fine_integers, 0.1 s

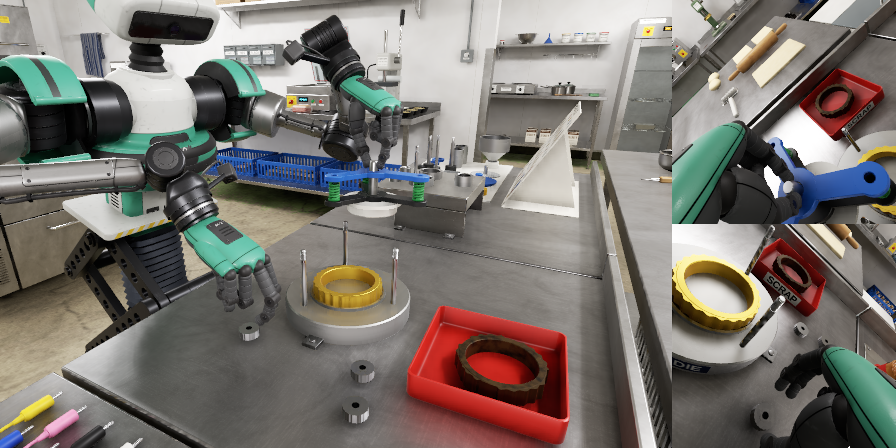R 499 -161 50, 0 0 -100, 99 17 0, 44, tips 15 17 124, 24 76 125, 6 76 125, -10 40 66, -21 39 59. L 557 86 227, 6 -1 -100, -100 2 -6, 3, tips 16 -33 124, 17 -58 126, 7 -45 63, -10 -43 56, -22 -41 51. Base. Camera 905 -506 369, -55 76 -35, 81 58 0
49912,-16149,4987,20232,23984,-47,4395,1502,1682,12445,2351,7572,12524,647,7582,12522,-1000,4043,6564,-2121,3949,5906,55718,8578,22670,-21742,22141,-753,337,1559,-3308,12411,1663,-5834,12567,681,-4457,6296,-1028,-4289,5580,-2178,-4135,5096,0,0,0

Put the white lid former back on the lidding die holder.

49890,-16162,5057,20232,23972,-32,4369,1495,1717,12445,2352,7544,12536,649,7548,12529,-1003,4041,6544,-2094,3958,5908,56206,4607,22827,-21644,22233,-753,0,1710,-4699,11939,1852,-4410,12033,680,-4461,6292,-1051,-4322,5559,-2136,-4131,5092,2,10,2
